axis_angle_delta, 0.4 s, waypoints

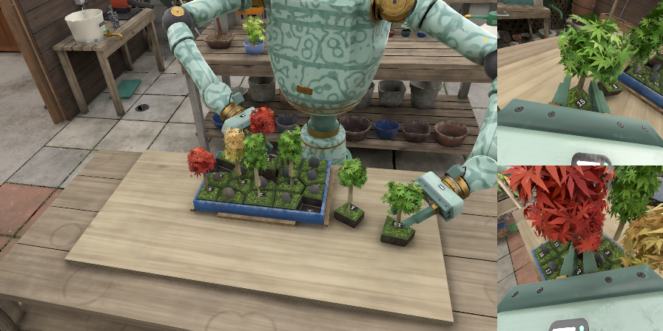R 484 69 161, 16 87 -47, 99 -14 7, 12. L 484 448 97, 75 -57 -34, -59 -80 4, 34. Base. Camera 1193 585 794, -61 -50 -62, -58 81 -9

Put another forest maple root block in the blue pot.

right position: -0.1 0.0 -3.3; gripper: 0.9
left position: 0.9 -0.8 -0.4; rotation: 0.72 0.23 0.66 0.1
base: 0.0 0.0 0.0
